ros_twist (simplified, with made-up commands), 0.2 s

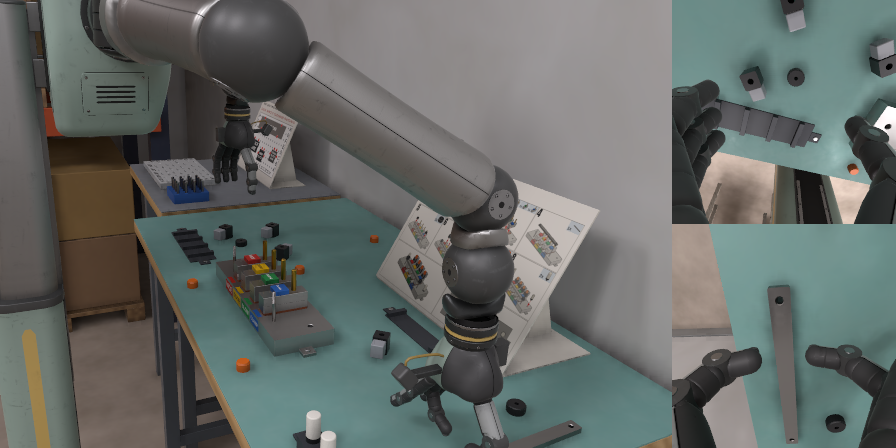R 359 -651 45, 1 0 -100, -6 100 0, 32, tips 0 -26 129, 23 100 131, 0 24 130, -23 96 135. L 346 226 156, 0 0 -100, 23 -97 0, 102, tips 0 61 145, 23 -59 147, 0 -59 147, -23 -59 147. Base. Camera -54 -1141 534, 41 85 -32, 90 -42 4

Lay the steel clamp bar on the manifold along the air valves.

right_twist: {linear: {x: 0.052, y: 0.003, z: -0.007}, angular: {x: 0.00, y: 0.00, z: 0.00}}
right_gripper: {position: 0.032}
right_thumb: {thumb_x: 0.000, thumb_y: 0.000, thumb_z: 0.000}
right_index: {index_x: 0.000, index_y: 0.005, index_z: -0.005}
right_middle: {middle_x: 0.000, middle_y: 0.000, middle_z: 0.000}
right_ring: {ring_x: 0.000, ring_y: 0.000, ring_z: 0.000}
left_twist: {linear: {x: 0.003, y: 0.005, z: -0.001}, angular: {x: 0.00, y: 0.00, z: 0.00}}
left_gripper: {position: 0.103}
left_thumb: {thumb_x: 0.000, thumb_y: 0.000, thumb_z: 0.000}
left_index: {index_x: 0.000, index_y: 0.000, index_z: 0.000}
left_middle: {middle_x: 0.000, middle_y: 0.000, middle_z: 0.000}
left_ring: {ring_x: 0.000, ring_y: 0.000, ring_z: 0.000}
cmd_vel: {linear: {x: 0.000, y: 0.000}, angular: {z: 0.00}}
